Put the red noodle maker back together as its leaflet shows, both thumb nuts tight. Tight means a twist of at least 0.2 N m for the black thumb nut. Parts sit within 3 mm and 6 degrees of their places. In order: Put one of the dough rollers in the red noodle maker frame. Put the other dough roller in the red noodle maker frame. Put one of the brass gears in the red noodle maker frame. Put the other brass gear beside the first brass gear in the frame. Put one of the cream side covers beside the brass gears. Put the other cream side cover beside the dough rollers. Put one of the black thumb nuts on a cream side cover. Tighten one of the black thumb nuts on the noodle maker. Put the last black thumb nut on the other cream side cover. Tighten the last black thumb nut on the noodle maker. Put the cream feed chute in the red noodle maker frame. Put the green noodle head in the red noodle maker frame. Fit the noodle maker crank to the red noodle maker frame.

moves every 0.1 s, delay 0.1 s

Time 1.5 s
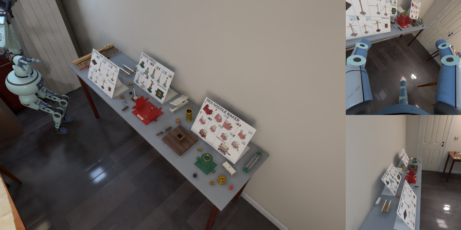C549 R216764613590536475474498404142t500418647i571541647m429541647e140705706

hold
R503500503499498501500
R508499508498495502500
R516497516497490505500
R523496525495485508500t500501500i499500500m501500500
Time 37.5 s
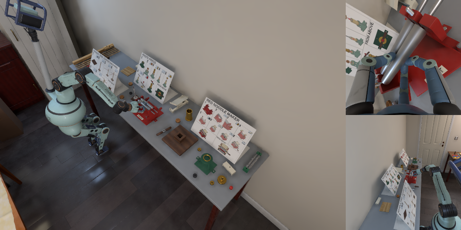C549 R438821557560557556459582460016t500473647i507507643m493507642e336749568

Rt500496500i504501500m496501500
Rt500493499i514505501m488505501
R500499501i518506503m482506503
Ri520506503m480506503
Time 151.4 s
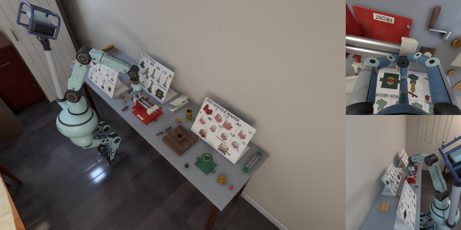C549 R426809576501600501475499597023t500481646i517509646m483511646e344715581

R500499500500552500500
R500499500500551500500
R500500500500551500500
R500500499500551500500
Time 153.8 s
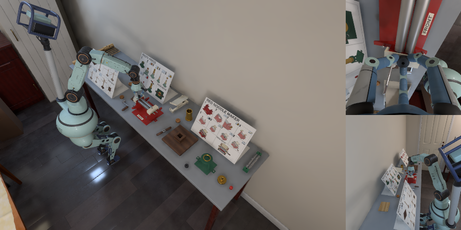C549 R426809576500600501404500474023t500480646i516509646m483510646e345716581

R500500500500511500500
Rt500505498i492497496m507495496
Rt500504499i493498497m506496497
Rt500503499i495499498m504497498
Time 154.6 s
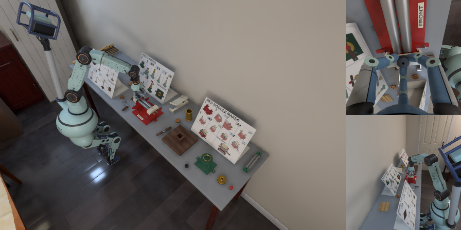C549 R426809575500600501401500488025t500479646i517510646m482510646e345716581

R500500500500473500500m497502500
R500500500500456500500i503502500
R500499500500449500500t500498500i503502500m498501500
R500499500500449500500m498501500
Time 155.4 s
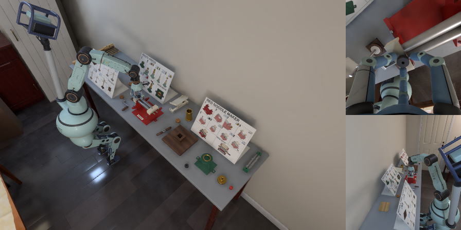C549 R426809575499600501482500402037t500474647i523513646m477513646e345716581

R500499500500447500500
R500500500500447500500t500506500i496498501m504498501
R500500500500447500500i491495501m509495501
R500500500500447500500m509495500
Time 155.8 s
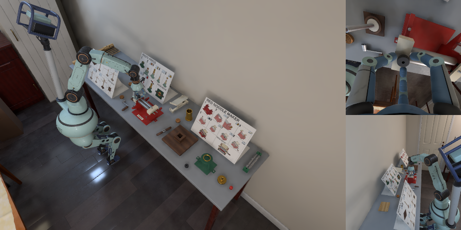C549 R426809575500600500558500419033t500476647i522512647m478512647e345716582

R500500500500448500500t500506500i495497500m505497500
R500500500500452500500t500503499i497497498m503499498
R499501500500469501500t500506497i493494495m507497496
R500501500500494501500t500509496i489491493m512495494
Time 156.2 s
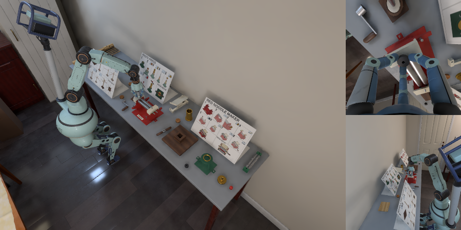C549 R426809576500600500598500478025t500480647i517511648m483509647e344716582

R500500500500521500500t500507497i490491494m510495495
R499500500500543500500t500506497i492493495m508496496
R500500500500553500500
R500500500500554500500t500507497i489495495m507494496
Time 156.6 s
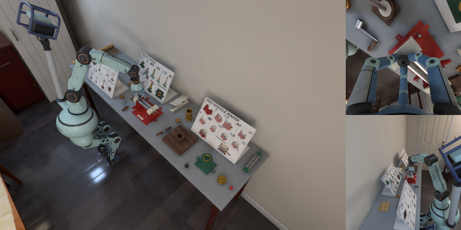C549 R426809575499600500581501441023t500480646i518509647m485510646e345716582

R500500501500553500500t500508497i488495495m508493496
R500500501500554500500i487494494
R500500500500555500500m509493495
R500500500500555500500
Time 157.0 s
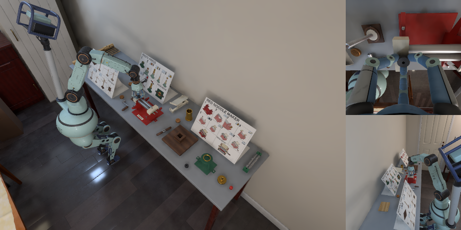C549 R426809576499600501503501400023t500480646i517509646m484510646e345716581

R500500500500554500500
R500500500500554500500
R500500500500555500500
R500500500499554500500
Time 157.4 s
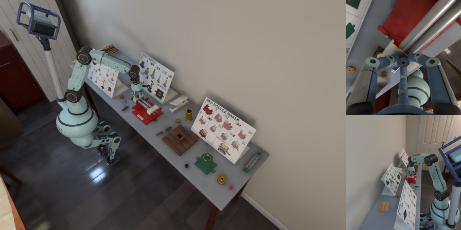C549 R426809576499600502436501423023t500480646i517509646m484509646e345716581

R500500500499554500500
R500500499500550500500
R500500499500531500500
R500500499500512500500t500509496i489495495
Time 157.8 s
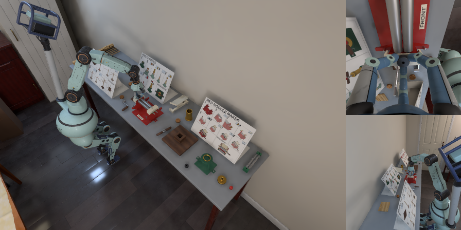C549 R426809576500600502401500487023t500480646i517509646m484509646e345716581

hold
hold
R500500499500498500500t500507497i492496496m507495496
R500500499500496500500t500502499i497498499m502498499
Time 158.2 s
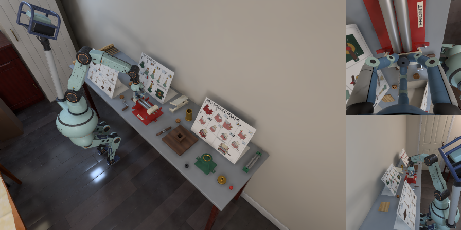C549 R426809576500600502400500492023t500480646i517510646m484509646e345716581

R500500499500494500500t500499500i501500500m499500500
R500500500500490500500t500497500i503501500m498502500
R500500500500473500500t500495500i505502500m496503500
R500500500500455500500t500494500i506503500m495504500
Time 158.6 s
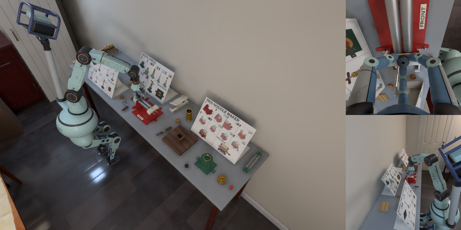C549 R426809576500600502403500477027t500478647i519511646m481510647e345716581

R500500500500448500500t500496500
R500500500500447500500t500499500i502502500
R500500500500446500500
R500500500500447500500
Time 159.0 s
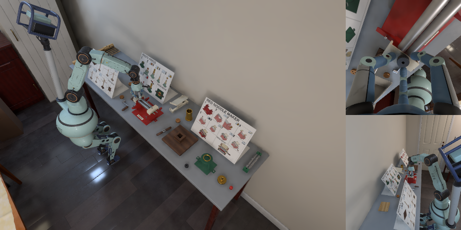C549 R426809576499600501448501415038t500473647i523513647m477513647e345716581

R500500500500448500500
R500500500500448500500
R500500500500447500500
R500500500500446500500
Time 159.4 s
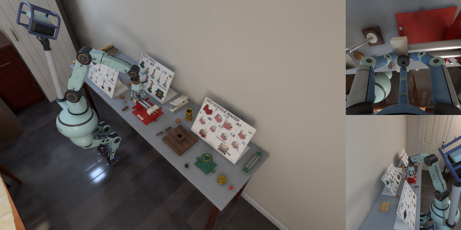C549 R426809576499600500535501406038t500474646i523514647m477514647e345716582

R500500500500447500500
R500500500500447500500
R500500500500447500500
R500500500500446500500
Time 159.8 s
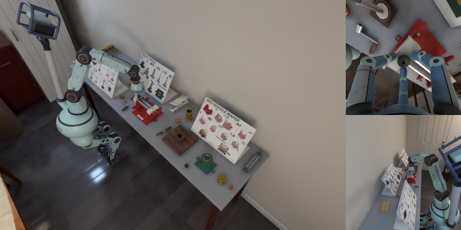C549 R426809576500600500588500452038t500474646i523514647m477514647e345716582

R500500500500447500500
R500500500500447500500
R500500500500447500500
R500500500500447500500
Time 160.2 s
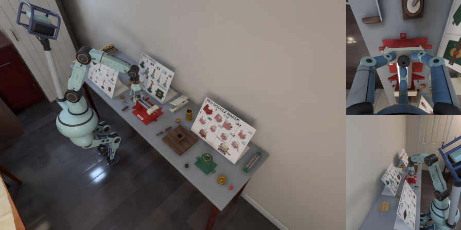C549 R426809576501600500595499530038t500474646i523514647m477514647e344716582

R500500500500447500500
R500500500500447500500t500506500i495497500m505497500
R500501500499447500500t500504499i498498499m503498499
R500501500499448500500t500509497i489493495m512493495
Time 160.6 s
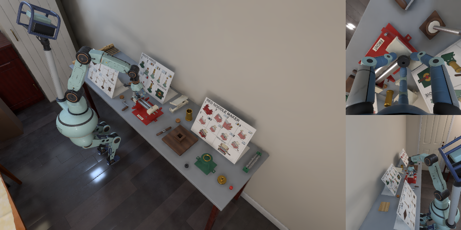C549 R426809576501600501543499590033t500476647i521513647m478513647e344715582

R500500500500447500500t500504500i496498500m504497500
R500500500500450500500i498499501m502499501
R500500500500470500500t500502499i497498499m505499498
R500500500500493500500t500511494i486490491m516493491
